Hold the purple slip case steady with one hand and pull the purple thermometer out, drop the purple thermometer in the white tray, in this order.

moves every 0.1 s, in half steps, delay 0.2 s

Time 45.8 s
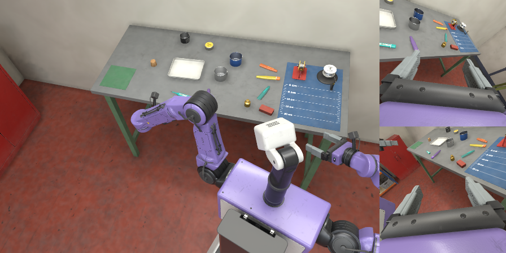C555 R597774418442537572580515558094e666754304 L466772469573537558568470434094e488701410

hold
B504500501
B513500503
B527500505
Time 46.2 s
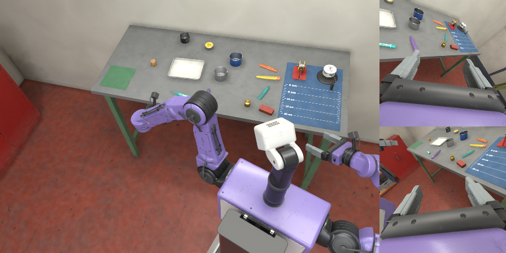C555 R597774418442537572580515558094e666754304 L466772469573537558568470434094e488701410

B540500508
B552500510
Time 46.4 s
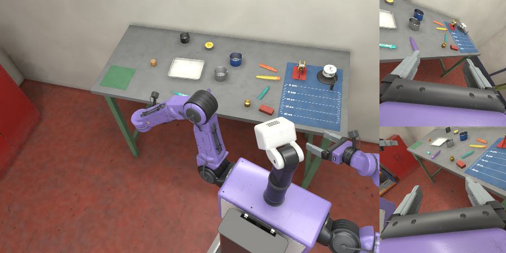C555 R598774420441537572580514558094e667754305 L467772470572536559569470434094e488701412

B561501512
B567501513
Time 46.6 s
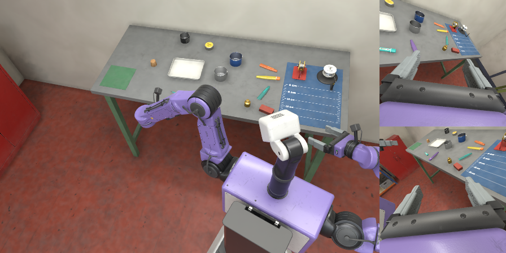C555 R602774428441537571580514559094e672754313 L470772477572536559569470435094e492701417

B569501514
B569501513
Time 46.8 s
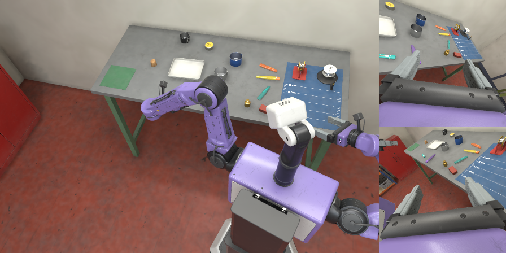C555 R607774440439537570578515560094e678754324 L475772486571537561571470436094e497701426

B566501513
B559501511
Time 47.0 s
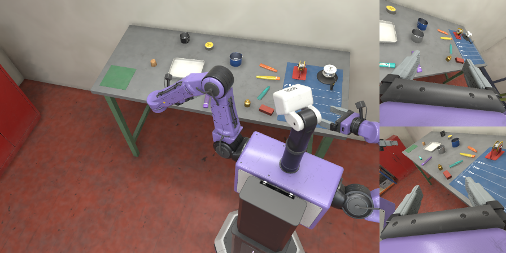C555 R613774453438537569577515562094e686754339 L480772497570537562572470437094e503701437

B549500508
B537500506
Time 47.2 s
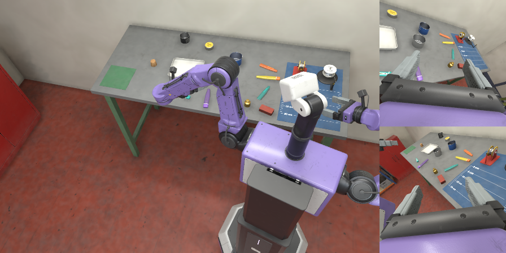C555 R618774466437537568576515563094e694754353 L484772507568537563573470439094e508701448

B524500504
B511500504
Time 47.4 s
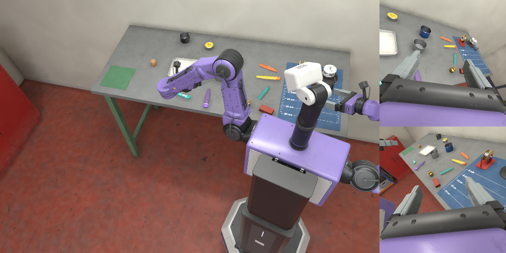C555 R622775475436537567576515564094e699754364 L488773515568537563573470439094e512701456

B502500505
B499500512
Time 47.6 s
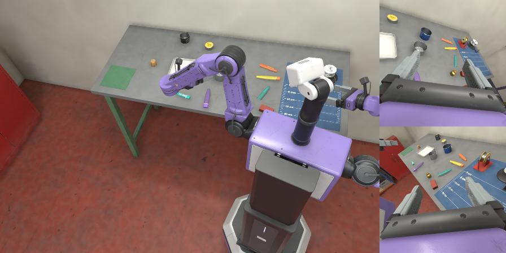C555 R623775479435537567575515564094e702754369 L489773518567537564574470440094e515701460

B499500521
L498500501 B500500531
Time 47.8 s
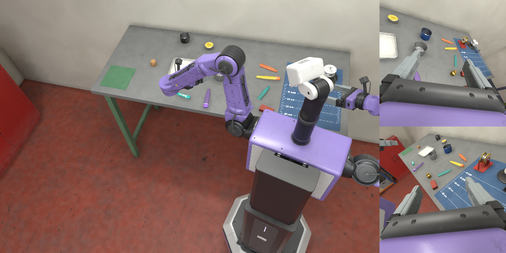C555 R623774479435537566575515565094e702754370 L488772517567537564574470440094e515701461

B500500539
R498500501 B500500547
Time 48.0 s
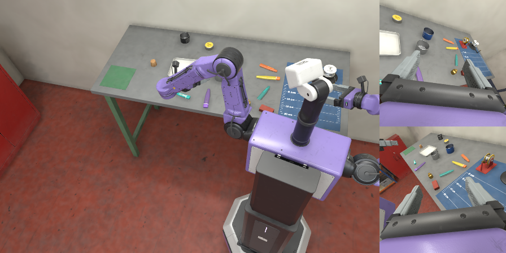C555 R620774480433537564573515567094e703754374 L484772514565537567576470442094e513701459

L498500496 B500500553
R497498499 L498500496 B500500560
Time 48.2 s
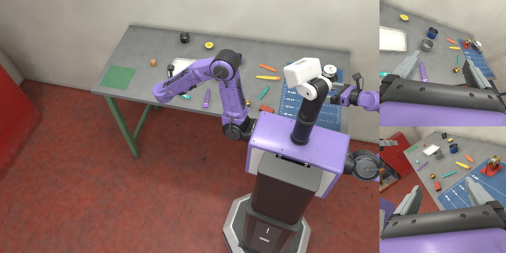C555 R615774483430537560569515571094e704754380 L478772509561537570579470447094e510701456

R498500501 B500500567
B500500573
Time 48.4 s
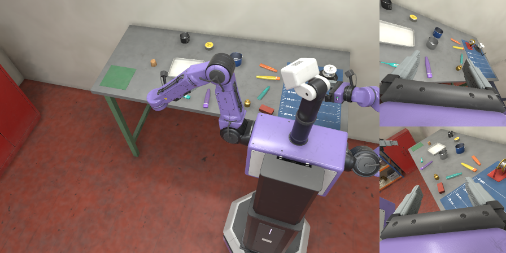C555 R608774486425537555563515576094e705754390 L469772502556537575583470453094e506701452

L497500499 B500500578
B500500582
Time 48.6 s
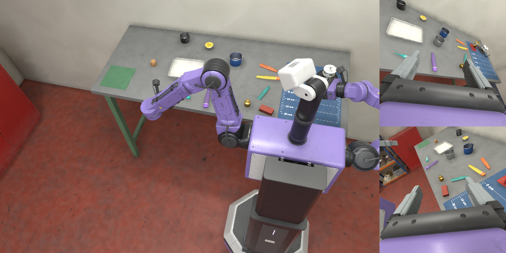C555 R600774490420537548556515582094e705754402 L460772492548537579587470461094e501701446

B500500586
B500500589
